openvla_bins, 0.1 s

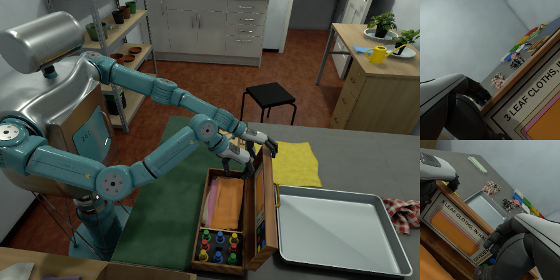R 87 110 872, 0 76 66, 99 8 -10, 34, tips 15 23 124, 21 71 126, 4 72 125. L 215 62 1042, 40 75 52, -89 17 43, 58, tips 15 -11 124, 21 -83 126, 4 -83 125. Base. Camera 927, 0 -75 -66

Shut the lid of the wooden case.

128 128 128 128 128 128 91 128 128 128 128 128 128 128 128 128 124 127 128 129 129 127 154 128 128 128 128 128 128 128 128 128 128 128 128
